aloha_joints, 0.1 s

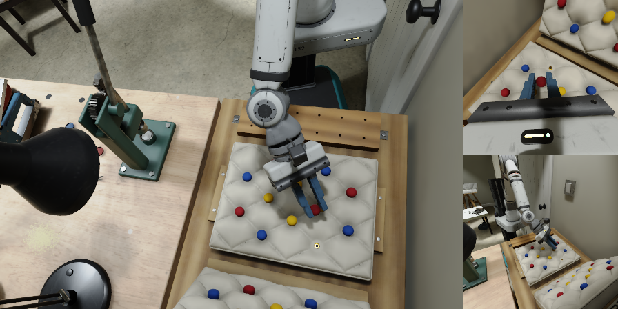R joints 19 30 108 89 29 62, 699 -106 71, 71 27 -65, 36 -93 -1, 20. Torso joints 476. Camera 888 -179 738, -44 -11 -89, 9 98 -16
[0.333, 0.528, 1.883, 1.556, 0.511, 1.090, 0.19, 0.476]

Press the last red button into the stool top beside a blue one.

[0.341, 0.568, 1.817, 1.542, 0.491, 1.134, 0.00, 0.476]
